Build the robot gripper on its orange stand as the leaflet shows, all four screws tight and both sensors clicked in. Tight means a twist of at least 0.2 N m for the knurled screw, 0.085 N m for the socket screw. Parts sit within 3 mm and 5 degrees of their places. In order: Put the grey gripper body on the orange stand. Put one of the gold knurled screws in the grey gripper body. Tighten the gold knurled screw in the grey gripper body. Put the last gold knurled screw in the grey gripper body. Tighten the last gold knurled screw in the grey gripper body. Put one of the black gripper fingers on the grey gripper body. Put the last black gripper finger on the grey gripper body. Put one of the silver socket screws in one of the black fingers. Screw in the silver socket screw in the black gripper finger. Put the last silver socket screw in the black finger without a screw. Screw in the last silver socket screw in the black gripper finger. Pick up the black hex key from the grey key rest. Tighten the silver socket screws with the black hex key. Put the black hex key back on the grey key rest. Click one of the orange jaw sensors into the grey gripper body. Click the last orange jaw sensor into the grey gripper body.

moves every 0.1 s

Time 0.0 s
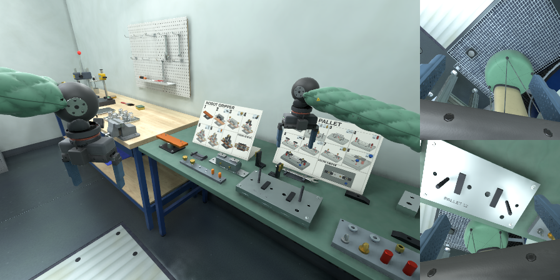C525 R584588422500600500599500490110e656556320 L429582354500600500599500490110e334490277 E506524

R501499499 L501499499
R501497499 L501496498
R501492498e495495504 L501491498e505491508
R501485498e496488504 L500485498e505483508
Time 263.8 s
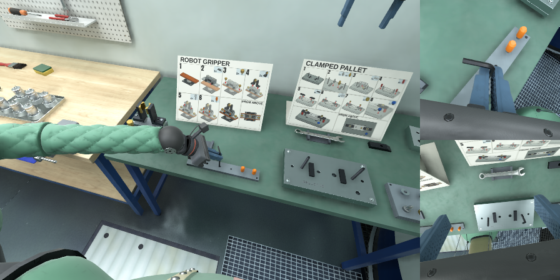C550 R617560414500600500599500485110e670536302 L512653357575564515520500402005e347597326 E508549

L504499502
hold
hold
hold
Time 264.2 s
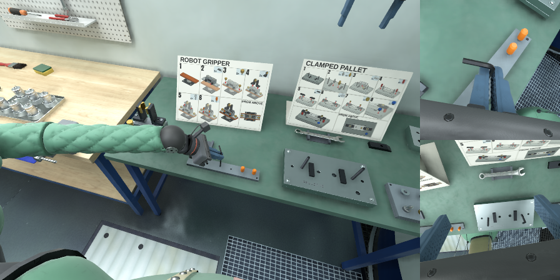C550 R617560413500600500599500485110e670536302 L512653358575564515520500402005e348597327 E508549

L500499499
hold
L500501499
L500503499
L500504499
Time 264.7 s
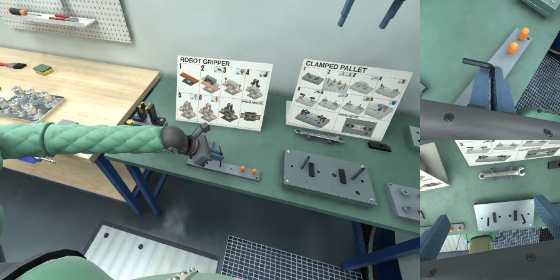C550 R617560414500600500599500485110e670536302 L512654358575564515520500402005e349598327 E508549

L499498499
hold
hold
hold
L500499498
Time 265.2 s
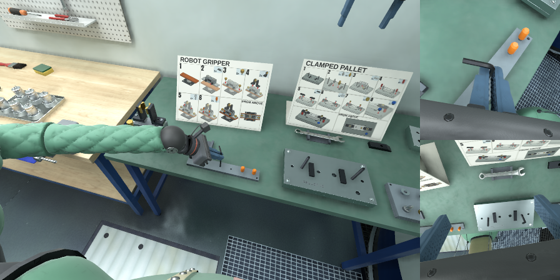C550 R617560414500600500599500485110e670536302 L512654358575564515520500402005e349598327 E508549

hold
hold
hold
L499498498
hold
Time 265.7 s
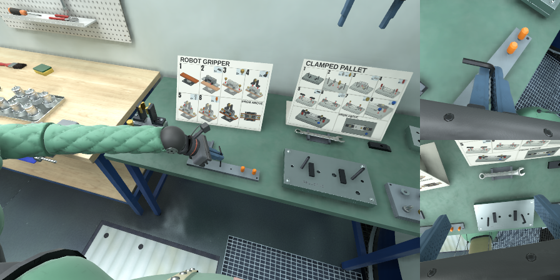C550 R617560414500600500599500485110e670536302 L512654358575564515520500402005e348598327 E508549

L499498498
L499500498
L499502499
L499503499
L500504498
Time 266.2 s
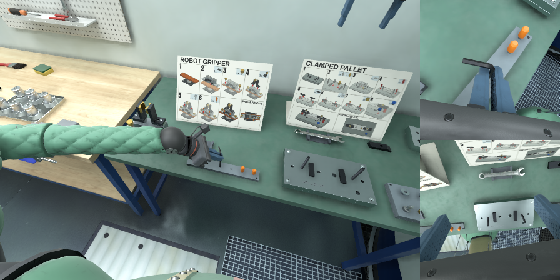C550 R617560414500600500599500485110e670536302 L512655358575564515520500402005e348598327 E508549

L500504498
L500503499
L499502499
L499501498
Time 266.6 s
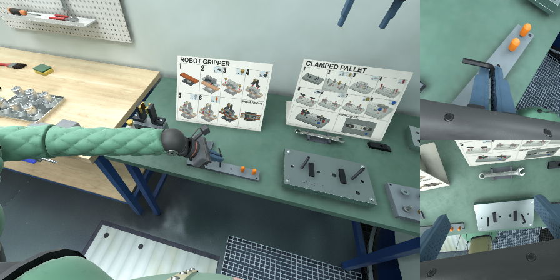C550 R617560414500600500599500485110e670536302 L512656358575564515520500402005e349599327 E508549

L499501498500500501500
L500499499500500501500
hold
hold
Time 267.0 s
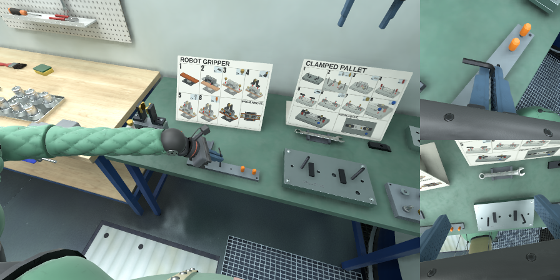C550 R617560414500600500599500485110e670536302 L512656358575565515520500402005e349599327 E508549

hold
hold
hold
L499499498500500500527
hold
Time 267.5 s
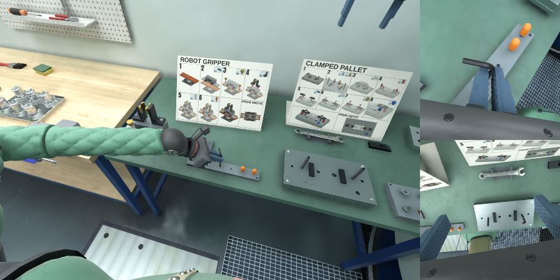C550 R617560414500600500599500485110e670536302 L512656358575565515520500402018e349599327 E508549

hold
hold
hold
hold
L494496497
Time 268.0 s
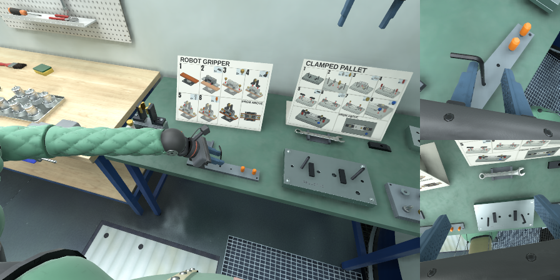C550 R617560414500600500599500485110e670536302 L512656358575565515520500402032e349599327 E508549

L487494496500499501500
L483491497500496503500
L482488497499492506500
L486484498496485510500
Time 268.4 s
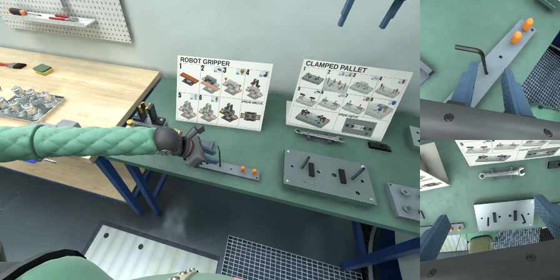C550 R617560413500600500599500485110e670536302 L506653356570568519526500404032e344596323 E508549

L491483501494479513500
L495483502493476515500
L497484503491474517500e534504533
L500489504489474516500e540503537
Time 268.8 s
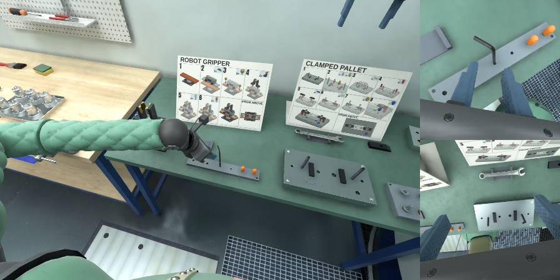C550 R617560414500600500599500485110e670536302 L502646358545584531558499418032e352599331 E508549

L503492505488474515500e545505537
L504495504486474513500e545506533
L505496504485474512500
L505497504484475510500
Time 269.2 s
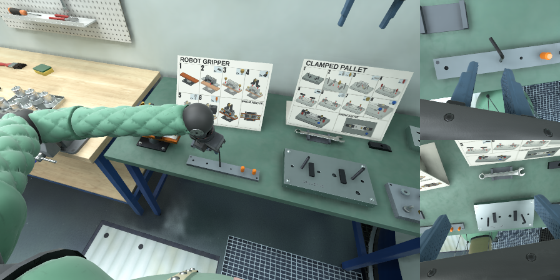C550 R617560413500600500599500485110e669535302 L504644360516596524585499447032e369601344 E508549

L506497503483474509500
L507496503483474507500
L507496503483475505500
L507499502484477503500e520509506
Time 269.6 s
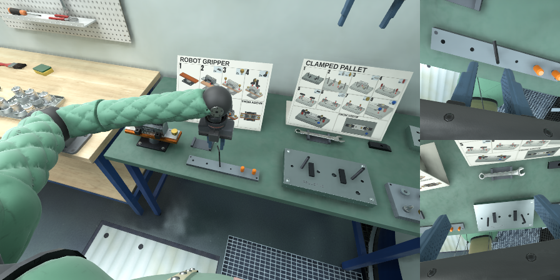C550 R617560413500600500599500485110e669535302 L507643362501600501599500483032e382605350 E508549

L506502501486481501500
L504504500491487500500
L501506499496494500500
L500504499498498500500
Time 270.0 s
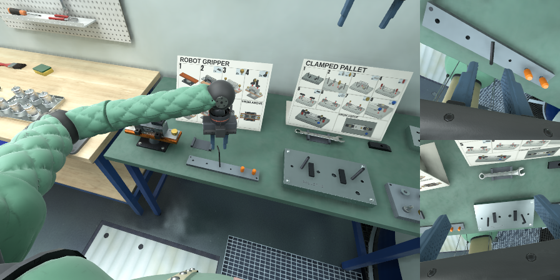C550 R616560413500600500599500485110e669535301 L509646362501599487600500504032e385608349 E508549

hold
hold
hold
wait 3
L498499499
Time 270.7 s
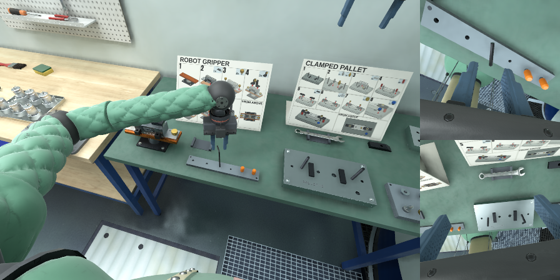C550 R617560413500600500599500485110e669535302 L509646362501599486600500504032e385608349 E508549

L497499499
hold
hold
hold
L500502500499495499500
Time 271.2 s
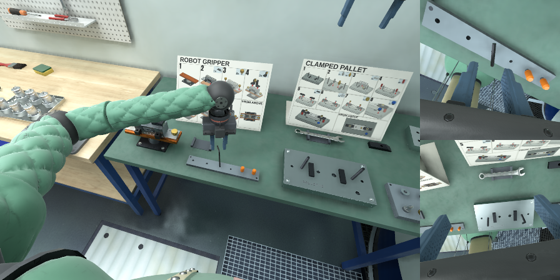C550 R617560413500600500599500485110e669535302 L509646362501599486600500504032e385608349 E508549

L500507501497491499500
L500512500497490498500
L500514499497491498500
L500514498
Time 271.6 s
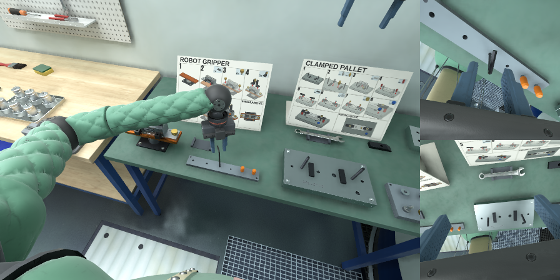C550 R617560413500600500599500485110e669535302 L509651363505598482598498518032e384612346 E508549

L501513497500498499500
L501509497
L499505498
hold
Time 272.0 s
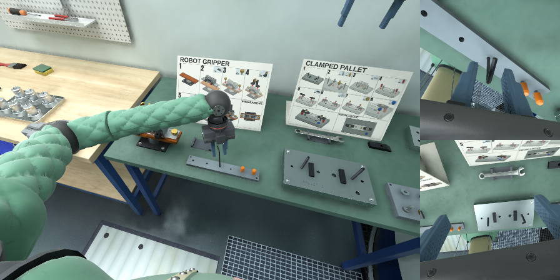C550 R617560413500600500599500485110e669535302 L510656362506598482598498520032e384615345 E508549

hold
L499499499500500500468
hold
hold
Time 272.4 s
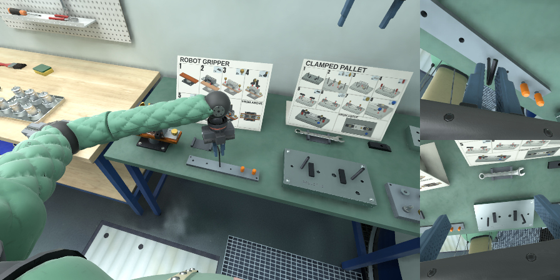C550 R617560413500600500599500485110e669535302 L510656362506598482598498520005e384615345 E508549

hold
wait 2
L499494500
L498488501
L498483502
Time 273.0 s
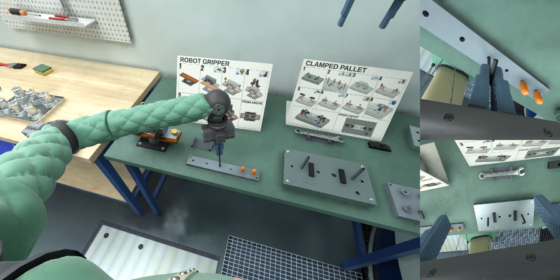C550 R617560413500600500599500485110e669535302 L509654362506598482598498520005e384614345 E508549

L497480503
L491477506501499500500
L482474508502498501500
L472470511504497501500e481478501
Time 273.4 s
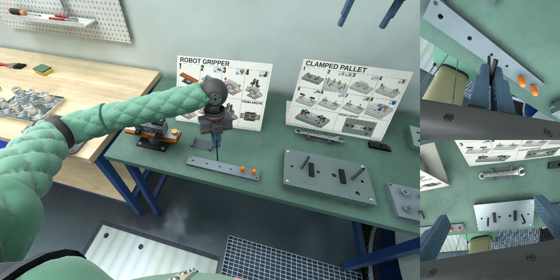C550 R617560413500600500599500485110e669535301 L506645365506598483598498521005e381609346 E508549

L463466515505496502500
L459466516505495502500
L459465517506495502500
L459466517506495503500
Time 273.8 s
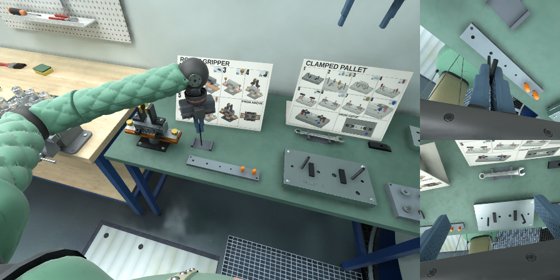C550 R617559413500600500599500485110e670535302 L489630372504600492596498528005e368598344 E508549

L458465518506495503500
L457470519505495503500
L456475522504495502500
L457485525502496501500
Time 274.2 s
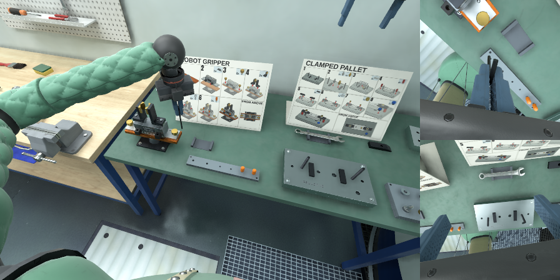C550 R617560413500600500599500485110e670535302 L471618381501600500594500535005e355588338 E508549

L456492527501497501500
L461498524500498500500e483490487
L469501518500498500500
L479502511
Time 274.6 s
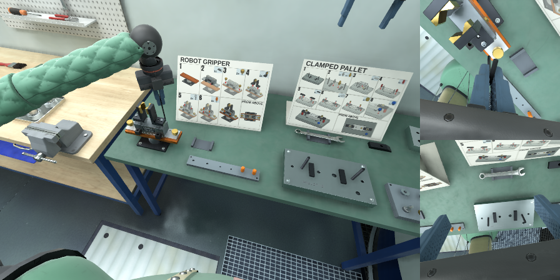C550 R617560413500600500599500485110e670536302 L455617392500600500592500538005e346583331 E508549

L489503504
L495501500
L498500499
hold
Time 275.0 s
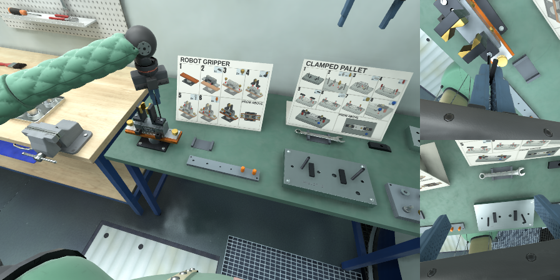C550 R617560413500600500599500485110e670536302 L451618393500600500592500538005e344583329 E508549

hold
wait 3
L501498498
L502498498
hold
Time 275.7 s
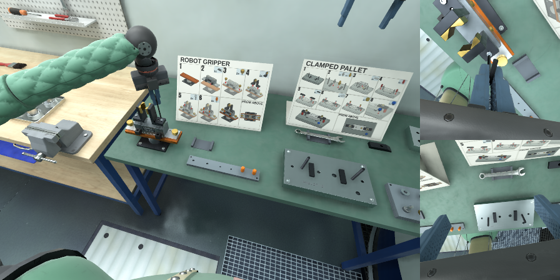C550 R617560413500600500599500485110e670536302 L452618393500600500592500538005e345583329 E508549

hold
hold
L499500499
L499502500
L499503500
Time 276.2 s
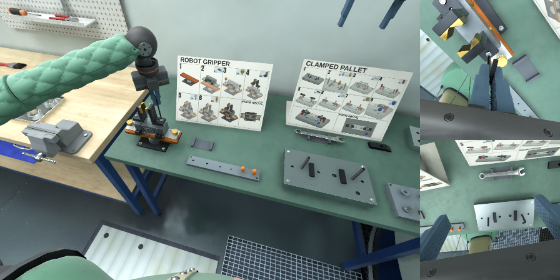C550 R617560413500600500599500485110e670536302 L452619393500600500592500538005e345584329 E508549

L499502499
L499502499
L500502499
L500502499
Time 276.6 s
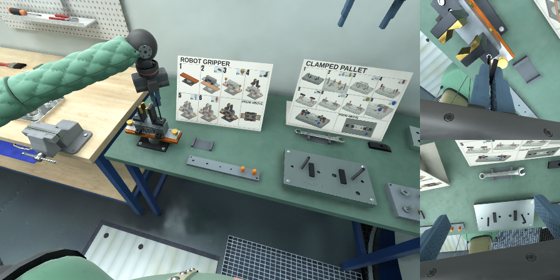C550 R617560413500600500599500485110e670536302 L452620393500600500592500538005e344584329 E508549

L500502499
L500501499
hold
hold
L500500499501503500500
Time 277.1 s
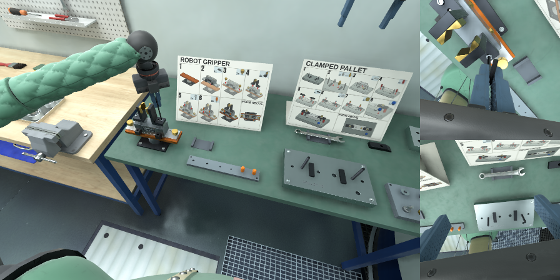C550 R617560413500600500599500485110e670536302 L452621394500600500592500538005e344584329 E508549

L500500499501506500500
L500500499500506500500
L500500499500506500500
L500500499500507500500
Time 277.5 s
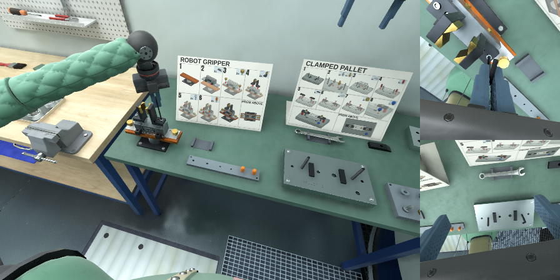C550 R617560413500600500599500485110e670536302 L452621394500600500595500530005e344584329 E508549

L500500499500507500500
L501500499500507500500
L501500499500507500500
L500500499500505500500
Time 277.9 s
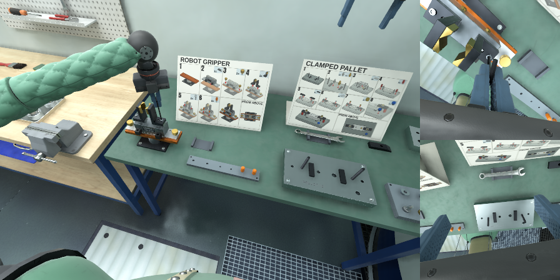C550 R617560413500600500599500485110e670536302 L452621394500600500598500521005e345584329 E508549

L500500499500503500500
L500500499500503500500
L500500499500503500500
L500500499500503500500
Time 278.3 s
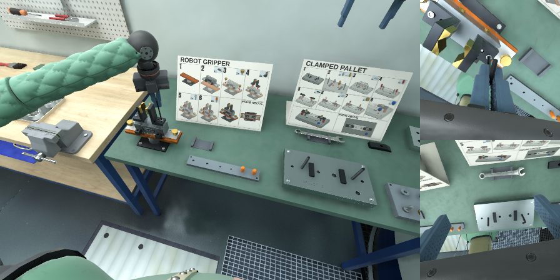C550 R617560413500600500599500485110e670536302 L452621394500600500599500517005e345584329 E508549

L500500499500503500500
hold
L500499499500500500500
hold
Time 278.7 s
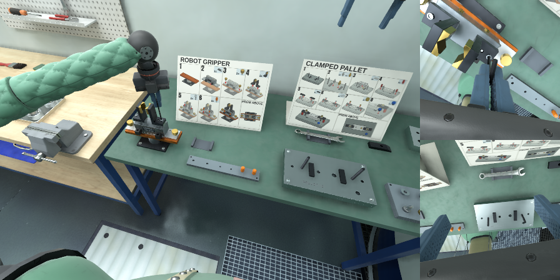C550 R617560413500600500599500485110e670536302 L452621394500600500599500515005e345584329 E508549

hold
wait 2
L499499499500496500500
L499498499500492500500
L500498499500494500500
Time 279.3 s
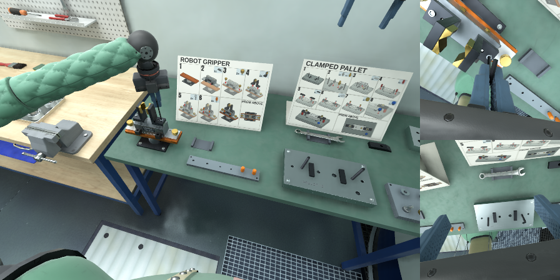C550 R617560413500600500599500485110e670536302 L452621394500600500598500521005e345584329 E508549

L500496498
L500493498
L500491498
L499488496
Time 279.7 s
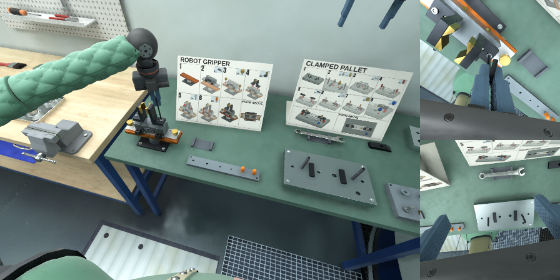C550 R617560413500600500599500485110e670536301 L452619393500600500597500523005e345584329 E508549

L497487492501502500500
L492487483501506500500
L486489477501510500500
L476493480500514500500
